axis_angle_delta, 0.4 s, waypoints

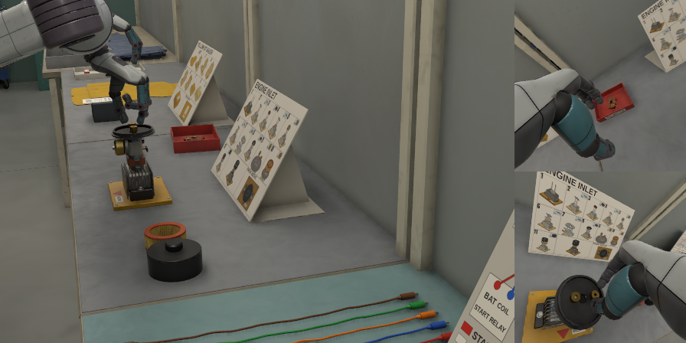R 589 -106 222, -1 -1 -100, 83 -56 0, 11, tips 22 36 153, 23 80 155, 9 55 93. L 614 337 305, 0 0 -100, -100 5 0, 80, tips 21 -8 153, 34 -108 155, 9 -108 154. Base. Camera 382 -1827 628, 28 91 -31, 95 -31 -3

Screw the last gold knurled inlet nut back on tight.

right position: 0.0 -0.1 -0.7; rotation: 0.02 0.00 1.00 47.2; gripper: 1.0; thumb: 0.0 0.0 0.0; index: 0.0 0.0 0.0; middle: 0.0 0.0 0.0
left position: 0.0 -0.1 0.0; rotation: 0.90 0.39 0.16 0.2; gripper: 8.0; thumb: 0.0 0.0 0.0; index: 0.1 0.0 0.0; middle: 0.0 0.0 0.0
